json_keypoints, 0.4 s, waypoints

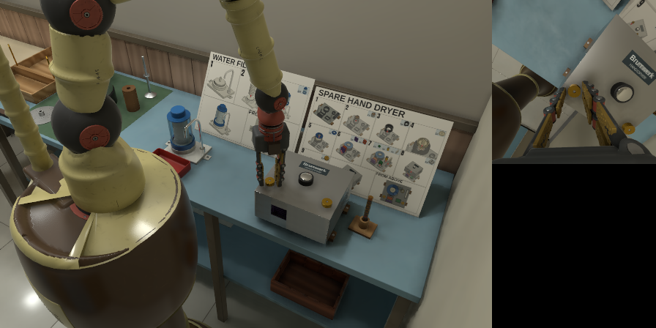R 434 -140 150, 0 0 -100, 79 -62 0, 36. Base. Camera -236 -666 969, 55 50 -67, 66 -75 -2
{"arm": {"points": [433.1, -139.7, 270.1, 411.5, -122.2, 150.0, 455.7, -157.0, 150.2]}, "base": [0.0, 0.0, 0.000]}

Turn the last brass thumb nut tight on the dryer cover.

{"arm": {"points": [433.2, -139.9, 270.6, 405.5, -137.7, 150.5, 461.5, -141.4, 150.6]}, "base": [0.0, 0.6, 0.000]}
